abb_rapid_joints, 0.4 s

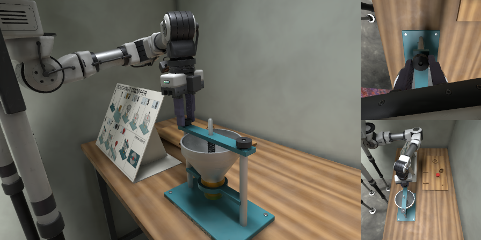R joints 6 95 80 117 81 97 148, 420 -385 220, 0 1 -100, 100 -4 0, 29. Torso joints 658. Base. Camera -11 -739 399, 72 62 -31, 63 -77 -8
MoveAbsJ [6.0,94.9,79.9,117.4,80.7,96.9,147.9], vmax, fine, tool0;
g_MoveTo 29.3;
Set_torso [658.4];
Set_base [0.0,0.0,0.0];

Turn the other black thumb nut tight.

MoveAbsJ [5.7,95.2,80.1,117.5,80.6,96.1,140.8], vmax, fine, tool0;
g_MoveTo 40.2;
